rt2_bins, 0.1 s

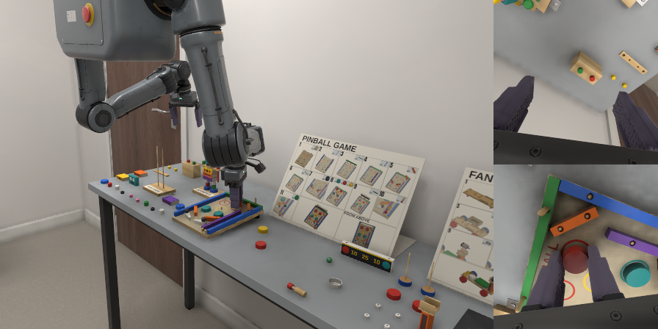R 357 -69 50, 7 0 -100, -86 -50 -6, 30. L 434 302 251, 22 7 -97, -43 90 -4, 94. Base. Camera -486 -938 536, 68 67 -28, 71 -71 3

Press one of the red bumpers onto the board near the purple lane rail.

0 128 128 126 128 128 128 255 128 128 128 128 128 128 0 128 128 128
